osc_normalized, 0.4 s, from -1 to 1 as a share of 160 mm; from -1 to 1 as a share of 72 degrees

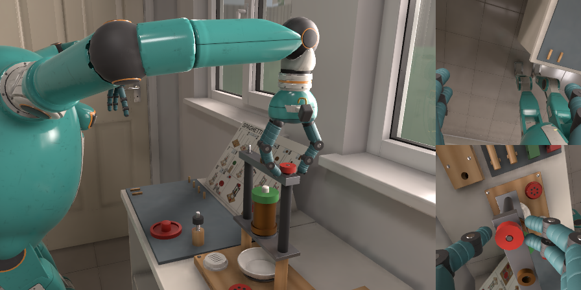R 381 -630 302, -1 0 -100, -89 45 1, 37, tips 0 -27 145, 12 27 147, -12 26 147. L 358 234 287, 0 0 -100, 0 -100 0, 126, tips 0 75 145, 12 -74 147, -12 -74 147. Base. Camera -101 -1084 521, 55 79 -27, 82 -57 1

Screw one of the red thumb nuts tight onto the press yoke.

[0.001, 0.012, -0.003, 0.006, -0.001, 0.658, 0.41, 0.000, 0.000, 0.000, 0.000, 0.000, 0.000, 0.000, 0.000, 0.000, 0.000, 0.000, 0.000, 0.000, 0.000, 0.000, -1.00, 0.000, 0.000, 0.000, 0.000, 0.000, 0.000, 0.000, 0.000, 0.000, 0.000, 0.000, 0.000]
